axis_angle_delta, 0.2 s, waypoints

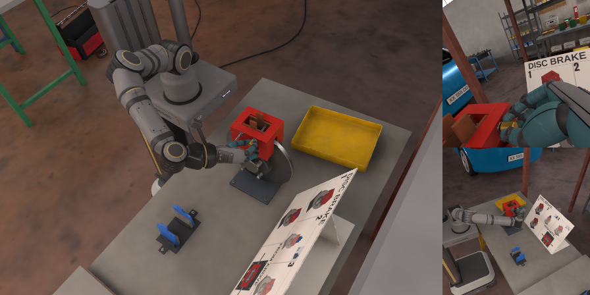R 505 -145 268, -7 90 -42, 100 8 0, 4, tips 13 31 104, 20 48 105, 3 47 105. Base. Camera 894 -593 993, -48 42 -77, 76 64 -12

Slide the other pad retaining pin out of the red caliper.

position: 0.2 -2.5 0.0; rotation: -0.44 0.04 -0.90 0.2; gripper: 0.0; thumb: 0.5 3.4 -2.0; index: -0.4 -2.3 -1.3; middle: 0.1 -1.0 -0.6
base: 0.0 0.0 0.0
